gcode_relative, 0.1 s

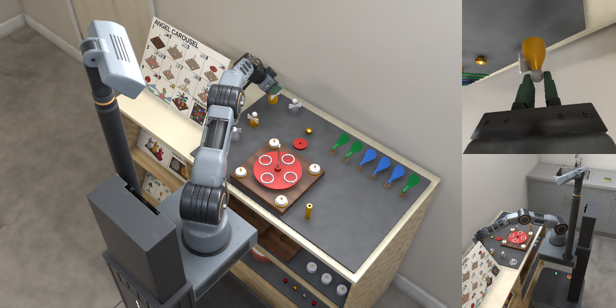R 688 260 125, 58 -28 -76, 44 90 0, 19. Base. Camera -457 -639 1421, 46 46 -76, 69 -72 -2

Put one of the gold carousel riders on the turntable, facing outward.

G91 G1 X-19.9 Y-14.4 Z11.7 A0.0 B0.0 C0.0 S14.5
